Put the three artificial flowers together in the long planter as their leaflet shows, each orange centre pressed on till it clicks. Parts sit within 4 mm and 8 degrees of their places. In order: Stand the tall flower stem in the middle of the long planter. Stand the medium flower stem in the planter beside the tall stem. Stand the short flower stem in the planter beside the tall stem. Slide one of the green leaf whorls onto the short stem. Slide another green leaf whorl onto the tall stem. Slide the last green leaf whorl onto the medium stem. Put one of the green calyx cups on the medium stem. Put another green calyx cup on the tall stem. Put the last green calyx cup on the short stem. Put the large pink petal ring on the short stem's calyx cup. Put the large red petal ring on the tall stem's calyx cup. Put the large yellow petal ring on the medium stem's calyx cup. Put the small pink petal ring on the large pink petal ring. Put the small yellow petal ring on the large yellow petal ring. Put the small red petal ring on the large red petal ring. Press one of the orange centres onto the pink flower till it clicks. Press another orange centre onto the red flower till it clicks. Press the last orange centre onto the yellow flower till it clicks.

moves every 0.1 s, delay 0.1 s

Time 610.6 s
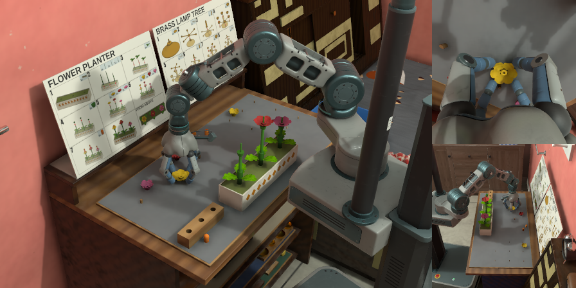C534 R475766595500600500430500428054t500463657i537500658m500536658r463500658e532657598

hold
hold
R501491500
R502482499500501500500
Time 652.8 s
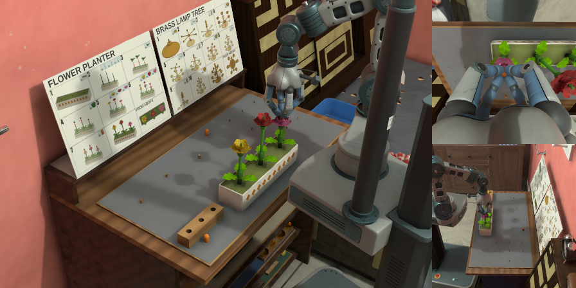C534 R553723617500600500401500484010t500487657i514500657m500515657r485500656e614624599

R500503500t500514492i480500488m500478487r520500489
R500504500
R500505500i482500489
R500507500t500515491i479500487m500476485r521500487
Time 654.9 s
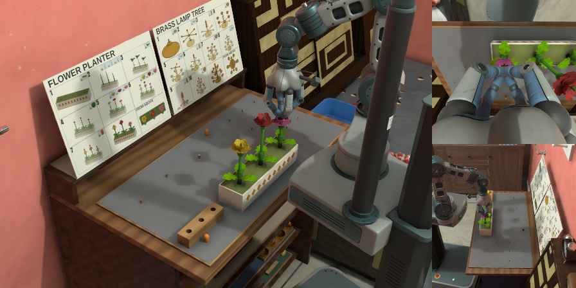C534 R553724618500600500401500484006t500489655i512500655m500514656r487500656e613624599

Rt500514492i479500487m500477486r521500487
R500499500t500505498i493500496m500492496r507500496
R500498500t500499500i501500500m500501500r499500500
R500496500t500497500i503500500m500503500r497500500
R499490501t500495500i505500500m500505500r495500500
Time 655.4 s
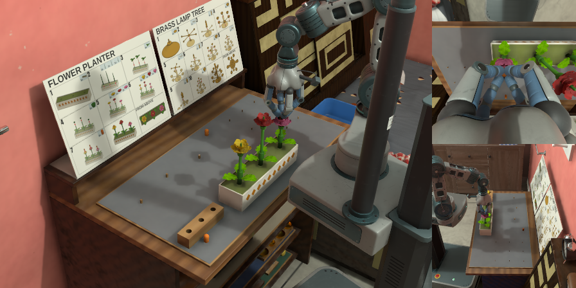C534 R553723618500600500401500484009t500487656i514500656m500515657r485500656e613624599

R496484502t500491500i508500500m500507500r492500500
R488485507t500492501i507500501r494500501
R479492514r496500501
R468503521t500498501i503500501r498500501
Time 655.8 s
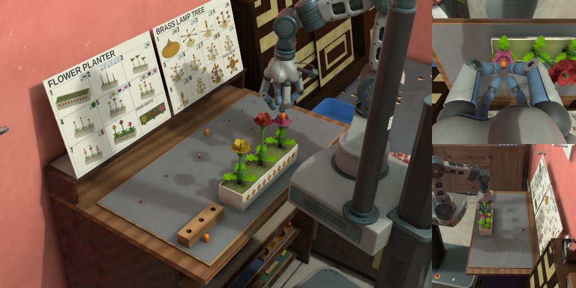C534 R549718620500600500401500485025t500478657i521500656m500522657r479500656e613624599

R461513526e456508517
R458522527i501500501e453513519
R460528527
R460530526
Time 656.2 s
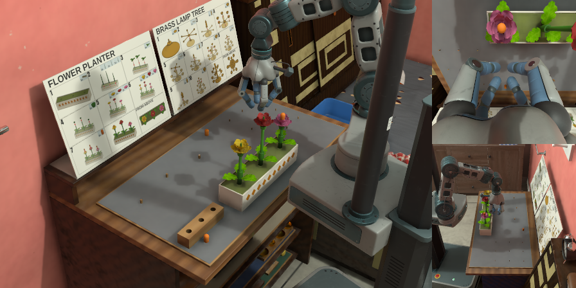C534 R533724631501600499401501484027t500477657i523500657m500523657r478500657e596627606

R459531526
R460530526
R461531526
R460532525
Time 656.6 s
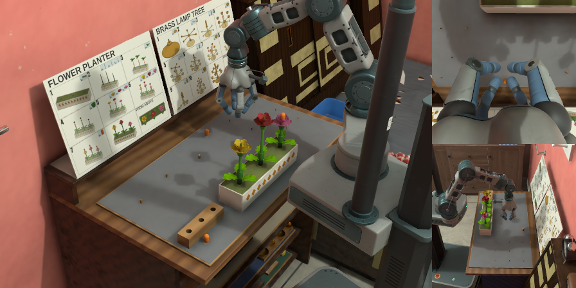C534 R514739643501600499401501484027t500477657i523500658m500523657r478500657e570638618

R461532525
R463532524
R466531522e466534516
R474527516
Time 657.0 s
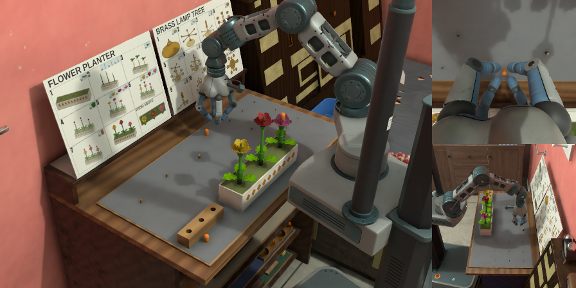C534 R500751652501600499401501484027t500477657i523500658m500523657r478500657e557647624

R484521510
R492512505
hold
hold
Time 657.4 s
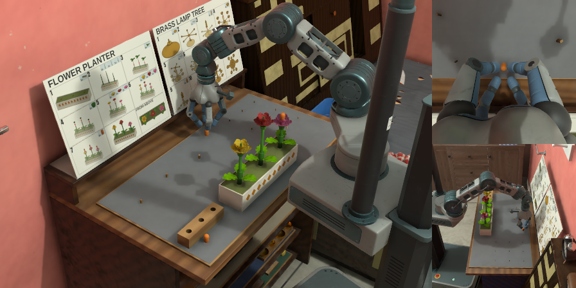C534 R494758656501600500401501484027t500477657i523500658m500523657r478500657e549656628

hold
R500506500
R500512501
R500515501
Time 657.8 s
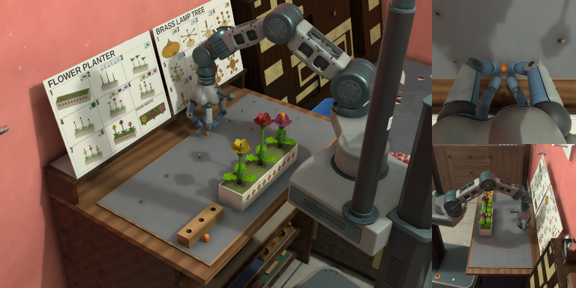C534 R494760656500600500401500484027t500477657i523500658m500523657r478500657e549657628

R500513500
R500508500
hold
hold
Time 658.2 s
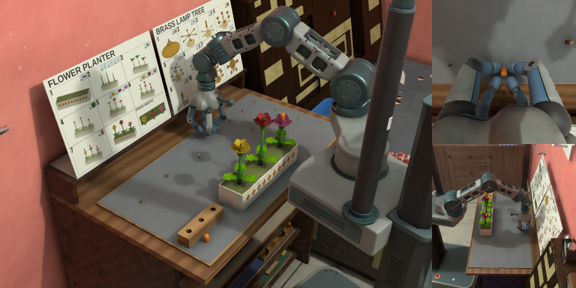C534 R494764657500600500401500484027t500477657i523500658m500523657r478500657e547659629

hold
Rt500511500i489500500m500489500r511500500
hold
Rt500501499i497500499m500498499r502500499
Rt500502499i496500498m500497499r503500499
hold
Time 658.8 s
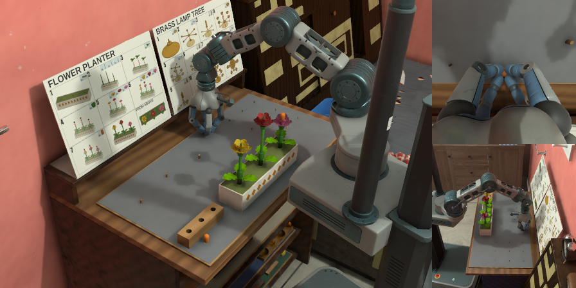C534 R494764657500600500401500484011t500485658i515500658m500515657r485500657e547659629

Ri496500499r504500499
hold
Rm500498499
R500496499i497500499
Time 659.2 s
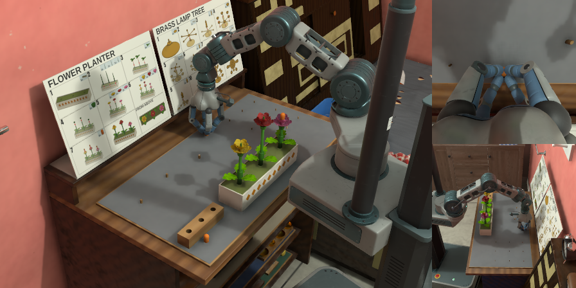C534 R494764657500600500401500484010t500486657i514500657m500515657r486500657e547659629

R501487499
R504478495
R509471487
R514467479
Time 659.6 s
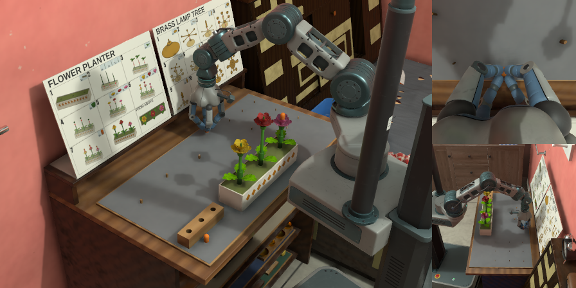C534 R495759656500600500401500484010t500486657i514500657m500514657r485500657e549656628

R518465473
R521465470
R522465469
R522465468
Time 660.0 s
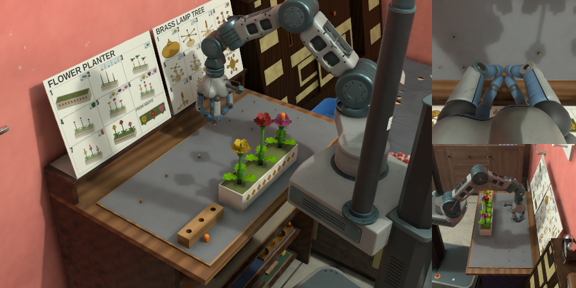C534 R503743643500600501401500484010t500486657i514500657m500514657r485500657e563641618

R521465468
R521465468
R522465469
R522465469
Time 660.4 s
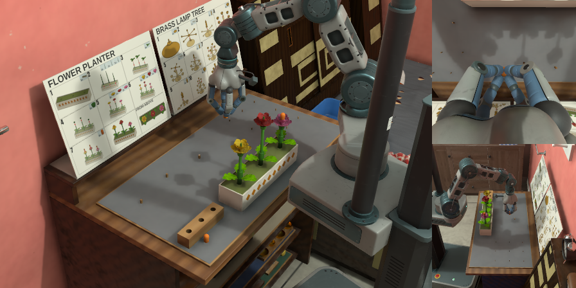C534 R512728630499600501401499485010t500486657i514500657m500514657r485500657e577631610

R521465468
R521465468
R521465468
R522467467
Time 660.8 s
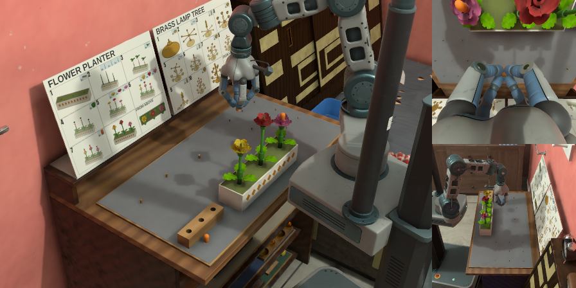C534 R520715618499600501401499484010t500486657i514500657m500514657r485500657e588627605

R524471465
R525478465
R524488465
R519498470
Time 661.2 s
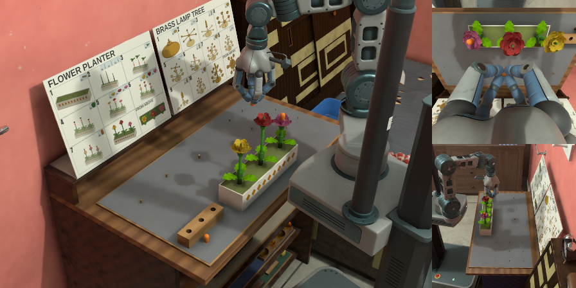C534 R531702602499600501401499485010t500486657i514500657m500514657r485500657e604624601

R512506480
R507507489e504500496
R503504496
hold
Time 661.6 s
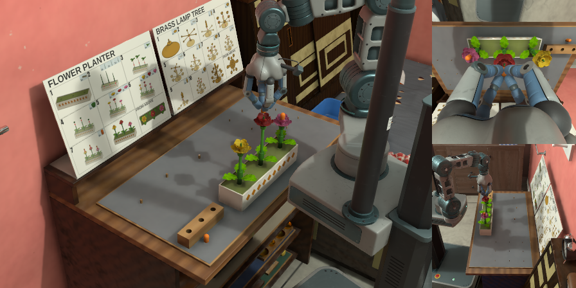C534 R536703595500600501401500484010t500486657i514500657m500514657r485500657e606624601

hold
hold
hold
R500503500
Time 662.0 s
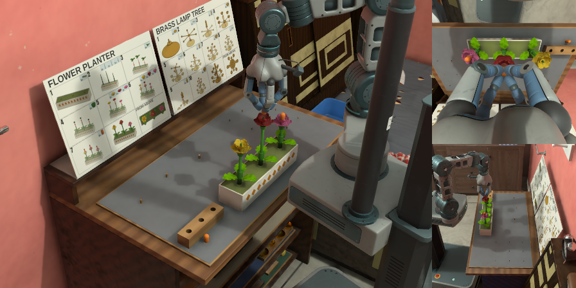C534 R536704594500600500401500484010t500486657i514500657m500514657r485500657e606624600

R500506500
R500506500
R500505500
R500505500
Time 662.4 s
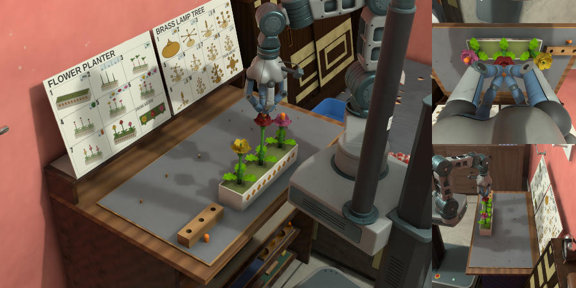C534 R536705594500600500401500484010t500486657i514500657m500514657r485500657e606624600

R500505500
R500503500
R500501500
hold
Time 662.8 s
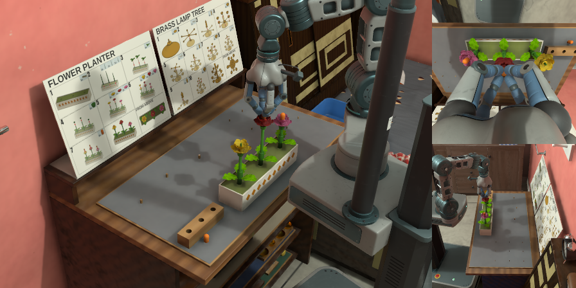C534 R536707594500600500401500484010t500486657i514500657m500514657r485500657e605624600

hold
R500502500t500506497i489500495m500491496r509500496
R500503500t500513493i479500488m500481490r520500489
R500503500t500520488i470500479m500472481r529500480
R500503500t500519488i470500479m500472481r529500480
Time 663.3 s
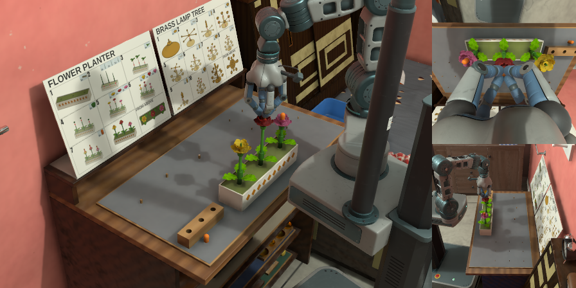C534 R536708594500600500401500484006t500488656i512500657m500513656r487500656e605624600

R500504500
R500506500i471500479
R500508500
R501509500
hold
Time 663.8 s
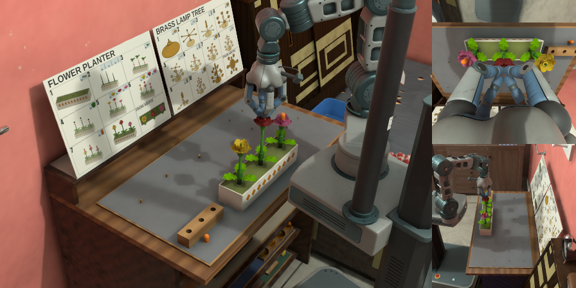C534 R536709594500600500401500484005t500488656i511500656m500512656r487500656e605624600

hold
R501504501
R501500501
R500498500
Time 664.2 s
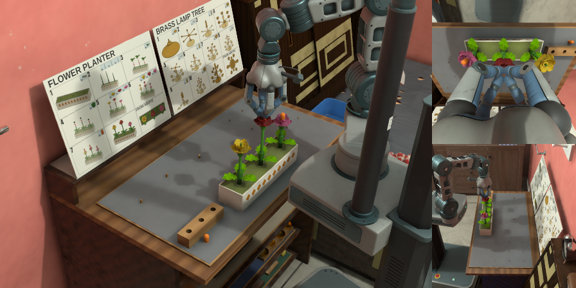C534 R536709594500600500401500484005t500488656i511500656m500512656r487500656e605624600

R500496500
R500496500
hold
hold
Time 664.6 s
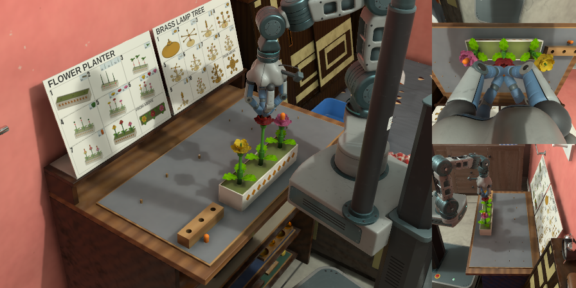C534 R536708594500600500401500484005t500488656i511500656m500512656r487500656e606624600

R500501500
R500503500
R500503500
R500503500
R500504500
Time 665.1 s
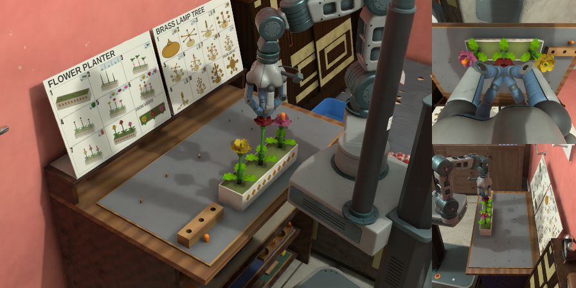C534 R536709594500600500401500484005t500488656i511500656m500512656r487500656e605624600

R500507500
R500509500
R501511500
R501511501
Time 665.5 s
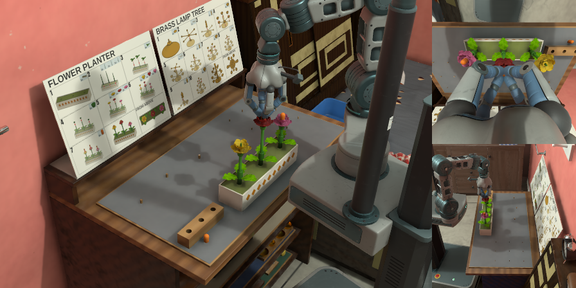C534 R536709594499600500401499484005t500488655i511500656m500512656r487500656e605624600

R501510501
R501505501
R502500501
R501497500
R500496500
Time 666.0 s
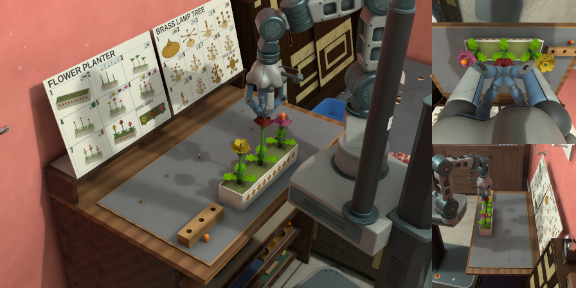C534 R536709594500600500401500484005t500488655i511500656m500512656r488500656e605624600

R500496500
hold
hold
hold
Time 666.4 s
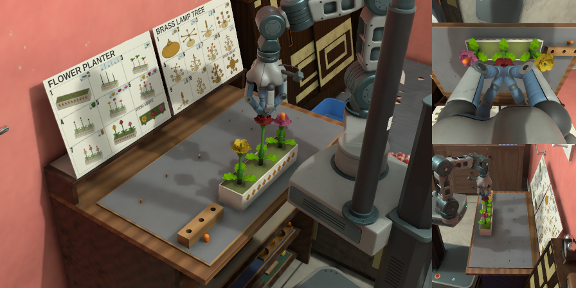C534 R536707594500600500401500484005t500488655i511500656m500512656r488500656e606624601

R500502500
R500503500
R500503500
R500503500
R500506500
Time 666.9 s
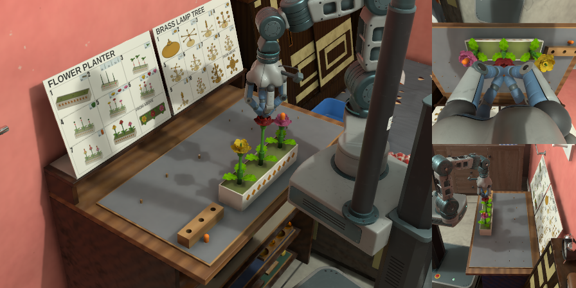C534 R536708594500600500401500484005t500488655i511500656m500512656r488500656e605624600

R500508500
R500511500
R501514501
R501514501
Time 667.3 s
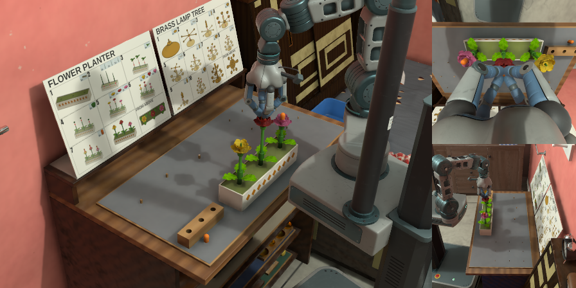C534 R536709594499600500401499484005t500488655i511500656m500512656r487500656e605624600

R501513501
R501507501
R502500501
R501497501
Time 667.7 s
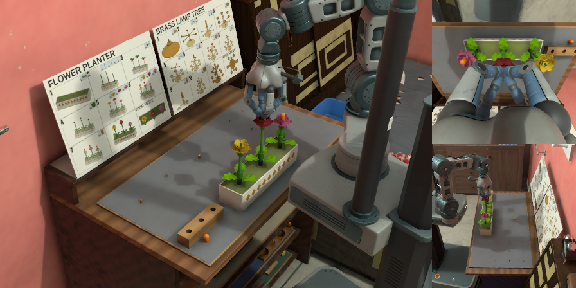C534 R536709594500600500401500484005t500488655i511500656m500512656r488500656e605624601

R500496500
R500496500
R500498500
hold
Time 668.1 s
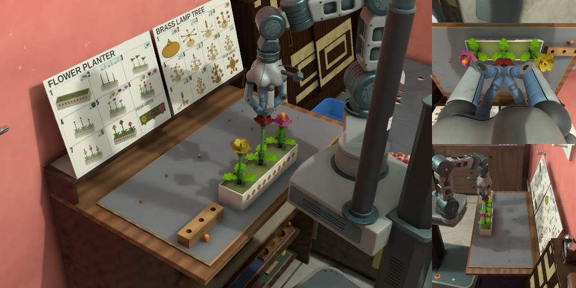C534 R536708594500600500401500484005t500488655i511500656m500512656r488500656e605624601

hold
R500503500
R500505500
hold
R500501500
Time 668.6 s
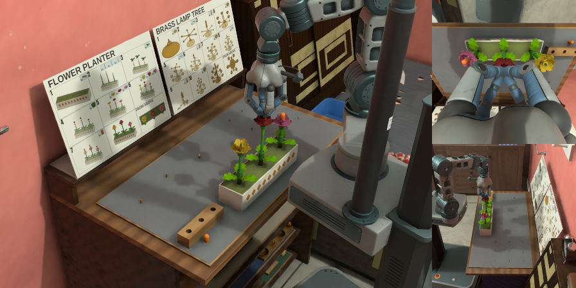C534 R536709594500600500401500484005t500488655i511500656m500512656r488500656e605624601

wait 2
Rt500509495i485500491m500485491r515500491
R500500500t500501500i499500500m500499500r501500500
R500499500t500498500i502500500m500502500r498500500
R500497500t500496500i504500500m500504500r496500500
R499490498t500489500i512500500m500511500r489500500
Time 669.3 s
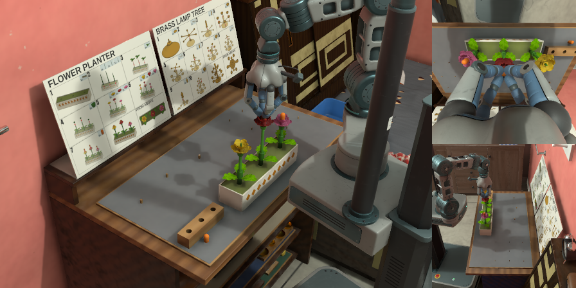C534 R536708594500600500401500484010t500486656i514500657m500515656r485500657e605624601

R498484495t500482501i518500500m500518500r482500500
R493485487500500501500t500486501i515500501m500515501r486500501
R488491477501500501500t500492501m500509501
R482500465502500502500
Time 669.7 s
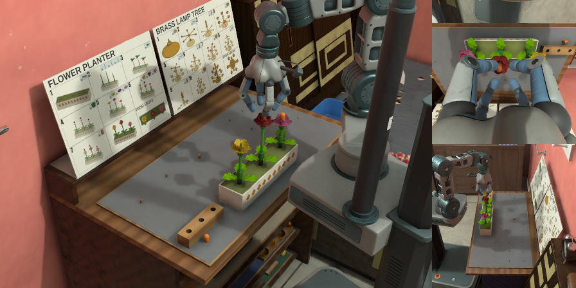C534 R533702589499600501401499485043t500469657i530500657m500531657r469500657e603624601

R478508456502499502500
R477513453502499503500r499500500
R476515453501500503500
R476516453501500503500
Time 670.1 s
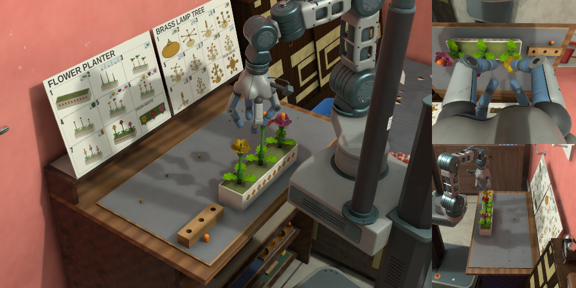C534 R525706572496600504401497484044t500469657i531500657m500532657r469500657e593624599

R477516454501500503500e466507476
R479519457501500503500
R481523461501500503500
R482532466502500503500
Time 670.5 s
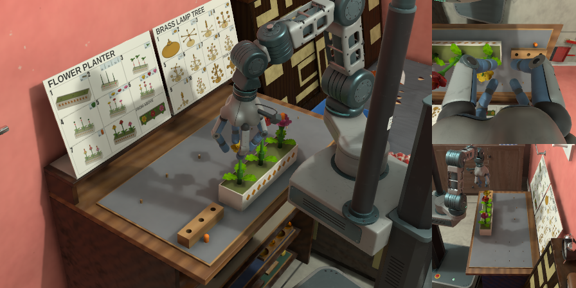C534 R515714553493600506401494484044t500469657i531500657m500532657r468500657e578627589

R484540470502500503500
R486543471501499504500
R486544472501499504500
R485544472501500503500
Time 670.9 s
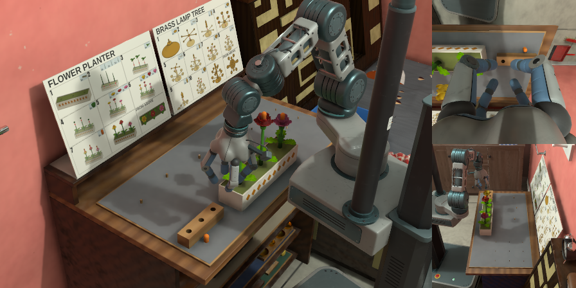C534 R508731540489599509402490484044t500469657i531500657m500532657r468500657e565633577

R485544472501500503500
R486543473501500504500e480528469
R487541476501500503500
R491533482500500502500
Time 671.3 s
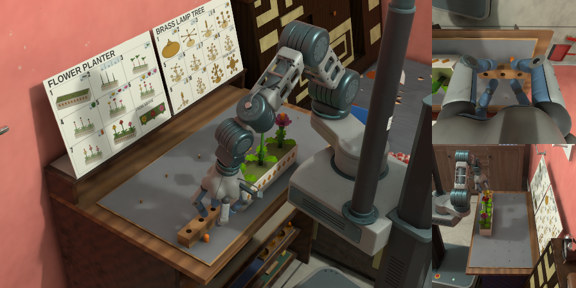C534 R502749528485598512402487484044t500469657i531500657m500532657r468500657e554643563

R494524489500500502500
R497513496
hold
hold
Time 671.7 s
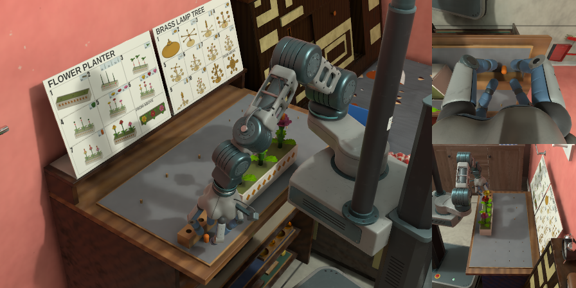C534 R499758523483598513402485484044t500469657i531500657m500532657r468500657e549650556

hold
R500507501
R500515501
R499518501
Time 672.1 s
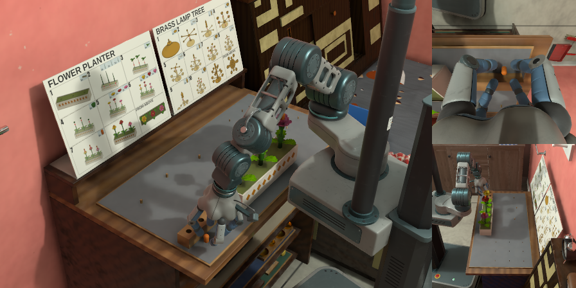C534 R499760524483598512402485484044t500469657i531500657m500532657r468500657e549651556

R500516501
R500510501
hold
R500500500
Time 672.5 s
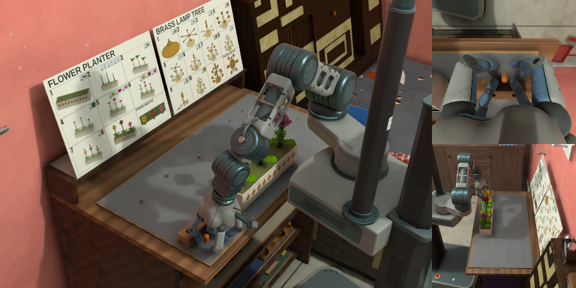C534 R499766524483598512402485484044t500469657i531500657m500532657r468500657e547654554

hold
Rt500505500i494500500m500494500r506500500
Rt500511500i488500500m500488500r512500500
Rt500512500i488500500m500488500r512500500
Rt500501499i497500499m500497499r502500499
Rt500501499i497500498m500497498r503500498
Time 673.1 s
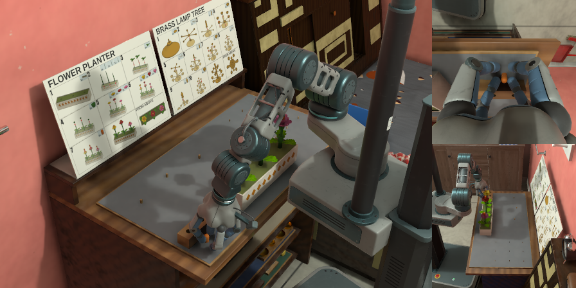C534 R499766524483598512402485484026t500478657i522500658m500523658r477500658e547654554

Ri499500499r502500499
Rt500503500i497500499m500496499r504500499
Ri498500500
hold
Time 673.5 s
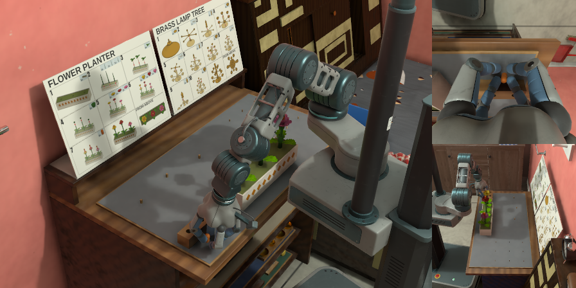C534 R499766524483598512402485484024t500479657i520500656m500521656r478500657e547654554

hold
hold
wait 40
R500499500
R500498500
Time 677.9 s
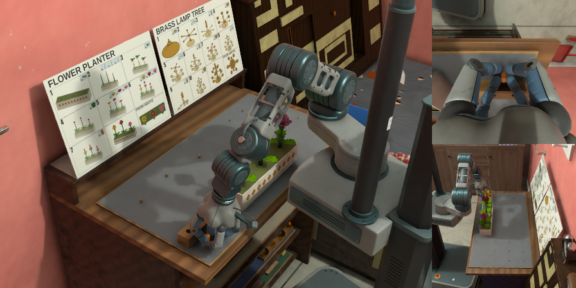C534 R499766524483598512402485484022t500480657i519500656m500521657r478500657e547654554

R502498498499500499500
R505498497498500498500
R506498496498500497500
R507499495498500497500
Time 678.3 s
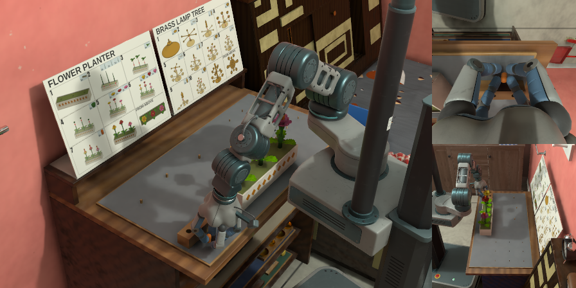C534 R501765523485598511402487484022t500480657i519500656m500521657r478500657e548653555

R506499495498500497500
R505499496498500497500
R503501498
R501503500
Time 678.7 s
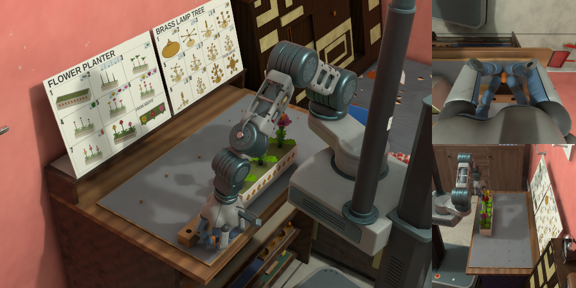C534 R503764521489599508402490484022t500480657i519500656m500521657r478500657e547653555

hold
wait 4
Rm500498499
Rt500497501i503500501m500501500r499500500
Rt500493501i507500501m500505500r496500500
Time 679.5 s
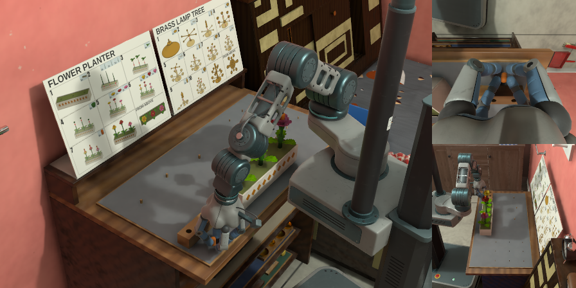C534 R503765521489599508402491484022t500480657i519500656m500521657r478500657e547653555

Rt500492500i509500501m500507500r494500500
Rt500494500m500506500r494500500
hold
Ri502500500
